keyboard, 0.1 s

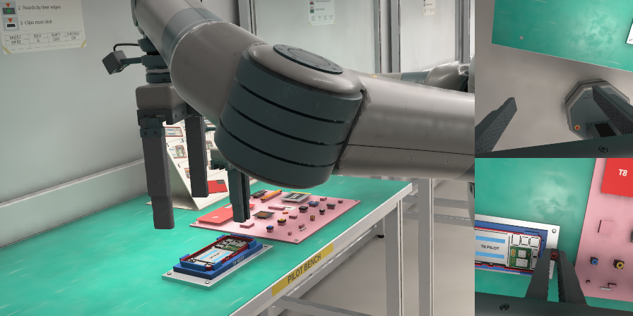R -21 410 1269, 0 100 0, 58 0 82, 12. L -91 229 783, 0 100 0, 27 0 96, 128. Camera 476, -2 22 98, 100 7 0

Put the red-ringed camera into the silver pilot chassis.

R> a11 f4 s14 x3
